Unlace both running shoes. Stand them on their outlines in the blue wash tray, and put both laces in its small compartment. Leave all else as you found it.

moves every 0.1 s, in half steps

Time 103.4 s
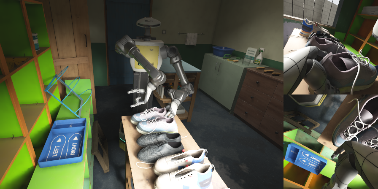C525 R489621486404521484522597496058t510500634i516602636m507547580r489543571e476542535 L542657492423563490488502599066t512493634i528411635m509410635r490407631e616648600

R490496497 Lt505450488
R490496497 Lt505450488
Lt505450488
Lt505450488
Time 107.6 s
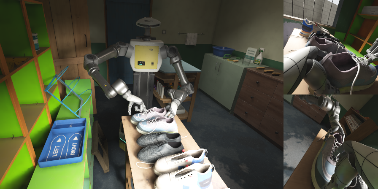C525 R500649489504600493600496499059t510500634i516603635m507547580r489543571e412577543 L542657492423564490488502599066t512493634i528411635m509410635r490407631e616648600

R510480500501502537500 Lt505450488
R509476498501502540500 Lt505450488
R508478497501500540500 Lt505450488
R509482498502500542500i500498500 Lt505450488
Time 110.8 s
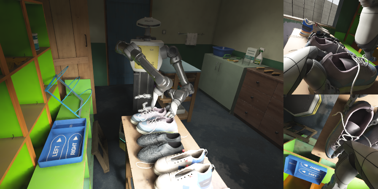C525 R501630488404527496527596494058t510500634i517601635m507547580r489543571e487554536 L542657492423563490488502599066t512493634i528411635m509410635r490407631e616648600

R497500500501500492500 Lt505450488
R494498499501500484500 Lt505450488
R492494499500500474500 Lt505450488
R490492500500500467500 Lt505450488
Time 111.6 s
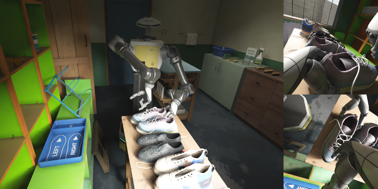C525 R498629488422563495563578495058t510500634i517601635m507547580r489543571e462542533 L542657492423563490488502599066t512493634i528411635m509410635r490407631e616648600

R487498500501498459500 Lt505450488
R489500499501500459500 Lt505450488
R490504500500500462500 Lt505450488
R492506499500500462500 Lt505450488
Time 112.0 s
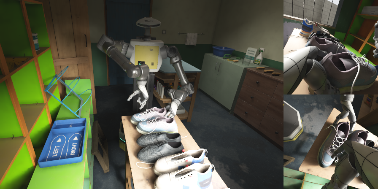C525 R496630488443582494582557496058t510500634i517601635m507547580r489543571e443543534 L542657492423563490488502599066t511493634i528411635m509410635r490407631e616648600

R492510499500500462500 Lt505450488
R493512498499500460500 Lt505450488
R494512499501498459500 Lt505450488
R494514499501498459500 Lt505450488
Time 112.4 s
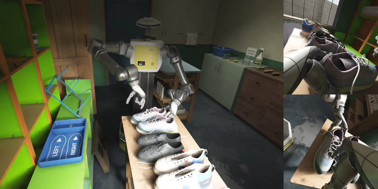C525 R495632488469595493595531497058t510500634i517601635m507547580r489543571e426550537 L542657492423563490488502599066t512493634i528411635m509410635r490407631e616648600

R494516499500498462500 Lt505450488
R496516501500500462500 Lt505450488
R497514500500500464500 Lt505450488
R496512498499500470500 Lt505450488
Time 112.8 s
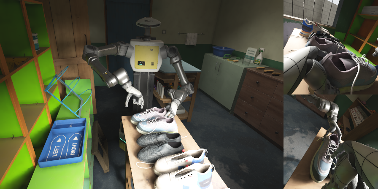C525 R495635488495600493600505497058t510500634i517601635m507547580r489543571e412562542 L542657492423564490488502599066t512493634i528411635m509410635r490407631e616648600

R499510498500500477500 Lt505450488
R500508500501498484500 Lt505450488
Lt505450488
Lt505450488
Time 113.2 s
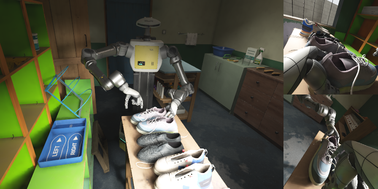C525 R495636488504600493600496498058t510500634i517601635m507547580r489543571e407568545 L542657492423563490488502599066t512493634i528411635m509410635r490407631e616648600

Lt505450488
Lt505450488
Lt505450488
Lt505450488
R506500498 Lt505450488
Lt505450488
Lt505450488
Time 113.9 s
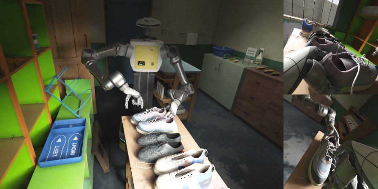C525 R495636488504600493600496498058t510500634i517601635m507547580r489543571e408568545 L542657492423563490488502599066t512493634i528411635m509410635r490407631e616648600

Lt505450488
Lt505450488
Lt505450488
R506496498498496501500 Lt505450488
R512492496500488503500 Lt505450488
R519488495501480504500 Lt505450488
R526486495501476504500 Lt505450488
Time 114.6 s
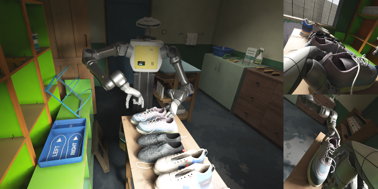C525 R497634488503600493600497506058t510500634i517601635m507547580r489543571e410568543 L542657492423564490488502599066t511493634i528411635m509410635r490407631e616648600

R537490499499482508500 Lt505450488
R548496503498492514500 Lt505450488
R549504505498498514500 Lt505450488
R542514505499500511500 Lt505450488
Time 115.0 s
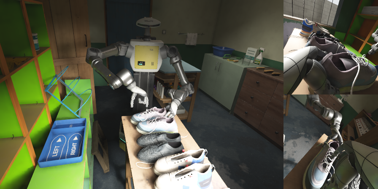C525 R505633488496600492599505514058t510500634i517601635m507547580r489543571e419565539 L542657492423563490488502599066t512493634i528411635m509410635r490407631e616648600

R528526503 Lt505450488
R516532501 Lt505450488
R508536501500500503500 Lt505450488
R504534499499502506500 Lt505450488
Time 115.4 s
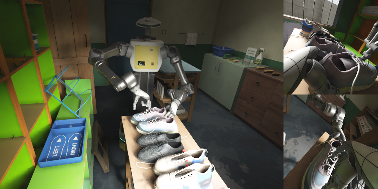C525 R508639489493599492599508514058t510500634i517601635m507547580r489543571e423567537 L542657492423564490488502599066t511493634i528411635m509410635r490407631e616648600

R504530499499502508500 Lt505450488
R504524499499500511500 Lt505450488
R506514501498500517500 Lt505450488
R507504502496502524500i500501500 Lt505450488
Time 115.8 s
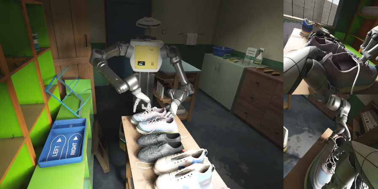C525 R508644489485599491598516513058t510500634i516602635m507547580r489543571e427566536 L542657492423564490488502599066t511493634i528411635m509410635r490407631e616648600

R510490503495502532500 Lt505450488
R508478501495502536500i500500501 Lt505450488
R510472500495502539500i501499501 Lt505450488
R511470501495502539500 Lt505450488
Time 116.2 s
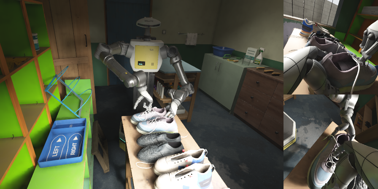C525 R508640489462592488591539510059t510500634i516603636m507547580r489543571e439555533 L542657492423563490488502599066t511493634i528411635m509410635r490407631e616648600

R511474501494502538500 Lt505450488
R511480501494502538500 Lt505450488
R514484502495502539500 Lt505450488
R516484501495502539500 Lt505450488
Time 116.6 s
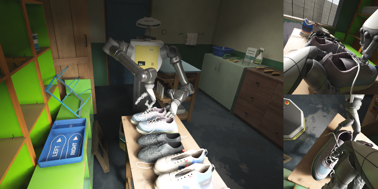C525 R509635489439578485578562507058t510500634i516602636m507547580r489543571e455546532 L542657492423563490488502599066t511493634i528411635m509410635r490407631e616648600

R513486500495502539500 Lt505450488
R511490501494502538500 Lt505450488
R511492501494504538500 Lt505450488
R510496500495504539500 Lt505450488
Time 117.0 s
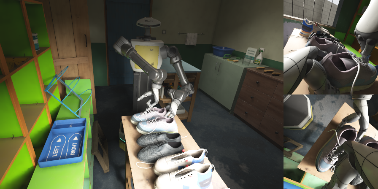C525 R510632490420558484558581502059t510500634i516603636m507547580r489543571e472545534 L542657492423563490488502599066t512493634i528411635m509410635r490407631e616648600

R507498499495502539500i500499500 Lt505450488
R503500500494502538500 Lt505450488
R499500498494502535500i500498500 Lt505450488
R496500498496500531500i500496500 Lt505450488
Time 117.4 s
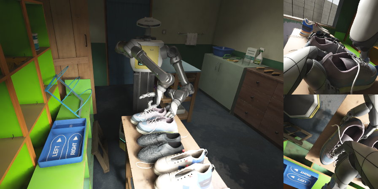C525 R510630489407534484535594497060t510500634i516605635m507547580r489543571e488549537 L542657492423563490488502599066t512493634i528411635m509410635r490407631e615648600

R493502498497500525500 Lt505450488
R492502499498500520500i500493501e521530504 Lt505450488
Ri501492501 Lt505450488
R494500499499500506500i501491502 Lt505450488
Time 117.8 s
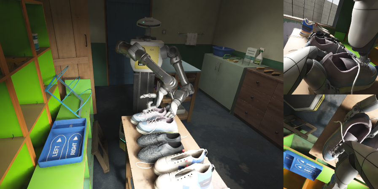C525 R509630490404522484523597496061t510500634i515606634m507547580r489543571e493554538 L542657492423563490489502599066t511493634i528411635m509410635r490407631e615648600

Ri501490502 Lt505450488
R493500498i502490502 Lt505450488
Ri502489502 Lt505450488
R489500496i502489502 Lt505450488
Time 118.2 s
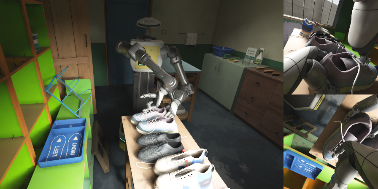C525 R509630489404521484522597496060t510500634i516604634m507547580r489543571e493554538 L542657492423563490489502599066t511493634i528411635m509410635r490407631e615648600

R485500497 Lt505450488
R482500496i502489503 Lt505450488
R480498498 Lt505450488
R479498496i502487503 Lt505450488
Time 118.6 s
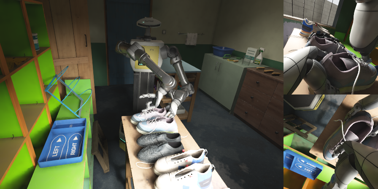C525 R508630489404521484522597495061t510500634i516607635m507547580r489543571e492553538 L542657492423563490489502599066t511493634i528411635m509410635r490407631e615648600

R476500496502502503500i502485503 Lt505450488
R476500496i502484503 Lt505450488
R474498495i502482502 Lt505450488
R471498495i503481502 Lt505450488
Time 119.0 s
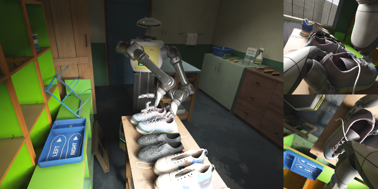C525 R506630489404522485523597496061t510500634i515606635m507547580r489543571e490553537 L542657492423563490489502599066t511493634i528411635m509410635r490407631e615648600

R471498495i503480502 Lt505450488
R469498496 Lt505450488
R468498495i503481503 Lt505450488
R467498493i503480503 Lt505450488
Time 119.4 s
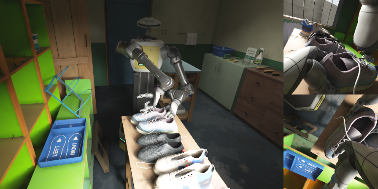C525 R504630489404523485524597496060t510500634i516605634m507547580r489543571e488552537 L542657492423563490489502599066t511493634i528411635m509410635r490407631e615648600

R467498493 Lt505450488
R468498495i503479503 Lt505450488
R479500499i500501500 Lt505450488
R490500497i498513499 Lt505450488
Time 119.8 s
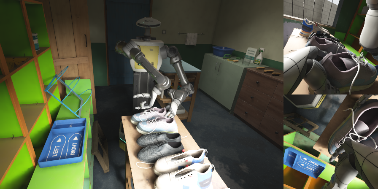C525 R498629488403521485521598496052t510500634i518589637m507547580r489543571e485551536 L542657492423563490488502599066t511493634i528411635m509410635r490407631e616648600

R492498496i498515498 Lt505450488
R490500497 Lt505450488
R490498497 Lt505450488
R490498497i500502500 Lt505450488
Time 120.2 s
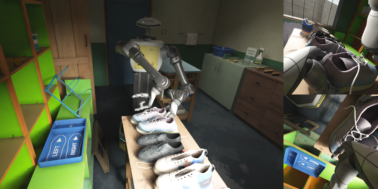C525 R496629488403520485521598496058t510500634i516601635m507547580r489543571e483550535 L542657492423563490488502599066t511493634i528411635m509410635r490407631e616648600

R490498497 Lt505450488
R490498497 Lt505450488
R490498497 Lt505450488
R490498497 Lt505450488
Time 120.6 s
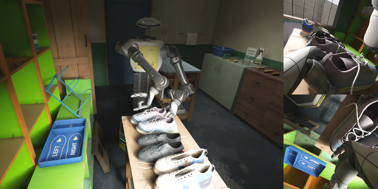C525 R494628487403520485521598496059t510500634i516602636m507547580r489543571e482549535 L542657492423563490488502599066t511493634i528411635m509410635r490407631e616648600

R490498497 Lt505450488
R490498497 Lt505450488
R488498497 Lt505450488
R488498497 Lt505450488
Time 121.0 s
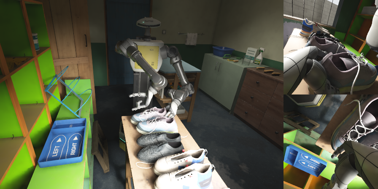C525 R491628487403520485521598496059t510500634i516602636m507547580r489543571e480547535 L542657492423563490488502599066t511493634i528411635m509410635r490407631e616648600

R490498497 Lt505450488
R490498497 Lt505450488
R490498497 Lt505450488
R490498497 Lt505450488
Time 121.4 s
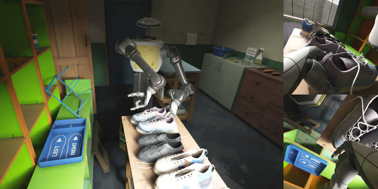C525 R489627487403520485521598496059t510500634i516602636m507547580r489543571e478546535 L542657492423563490488502599066t511493634i528411635m509410635r490407631e616648600

R490500497 Lt505450488
R490500497 Lt505450488
R490498497 Lt505450488
R490498497 Lt505450488
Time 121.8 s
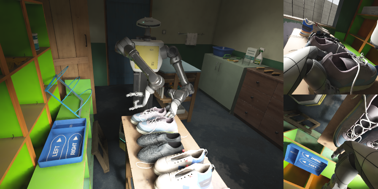C525 R486627486403520485521598496059t510500634i516602636m507547580r489543571e476545534 L542657492423563490488502599066t511493634i528411635m509410635r490407631e616648600

R490498497 Lt505450488
R490498497 Lt505450488
R489498496 Lt505450488
R490498497 Lt505450488
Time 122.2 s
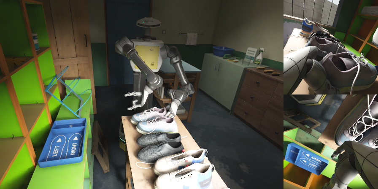C525 R484626486403520485521598496059t510500634i516602636m507547580r489543571e474545534 L542657492423563490488502599066t511493634i528411635m509410635r490407631e616648600

R490498497 Lt505450488
Lt505450488
Lt505450488
Lt505450488
Lt505450488
R502500499502500499500 Lt505450488
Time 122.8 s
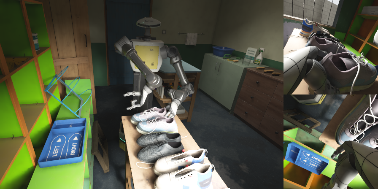C525 R483626486403520485521598496059t510500634i516602636m507547580r489543571e473544534 L542657492423563490488502599066t511493634i528411635m509410635r490407631e616648600

R504498499501500494500 Lt505450488
R504496499500500487500 Lt505450488
R507494499501500479500 Lt505450488
R507494499503502472500 Lt505450488
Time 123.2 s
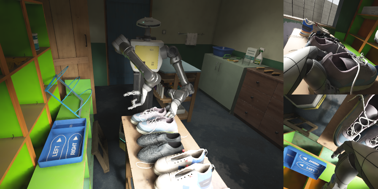C525 R484625486406531485532595497059t510500634i516602636m507547580r489543571e468542534 L542657492423563490488502599066t511493634i528411635m509410635r490407631e616648600

R508492497504502466500 Lt505450488
R509492498505502464500 Lt505450488
R509490498505502464500 Lt505450488
R507492499505504464500 Lt505450488
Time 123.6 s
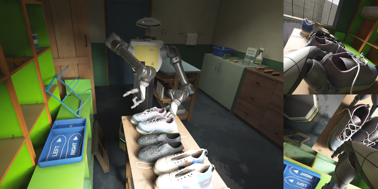C525 R486624486417554488555584499059t510500634i516602636m507547580r489543571e456539534 L542657492423563490488502599066t511493634i528411635m509410635r490407631e616648600

R507496499503502462500 Lt505450488
R507500499503502462500 Lt505450488
R507502499503500462500 Lt505450488
R507504499505500464500 Lt505450488
